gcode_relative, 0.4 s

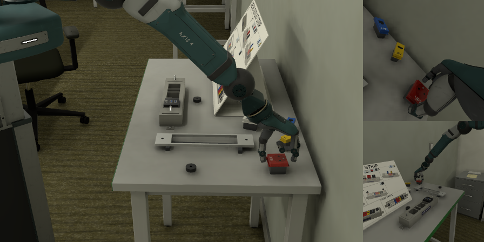R 517 567 888, 4 -3 -100, 59 81 0, 41, tips 15 8 124, 15 85 125, 6 44 74. Base. Camera 1156 -211 1536, -71 52 -48, 60 80 -2

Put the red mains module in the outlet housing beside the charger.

G91 G1 X0.0 Y0.0 Z0.0 A0.0 B0.0 C0.0 S31.4
M100 (thumb) 0.0 2.8 0.0
M100 (index) 0.0 -5.4 0.0
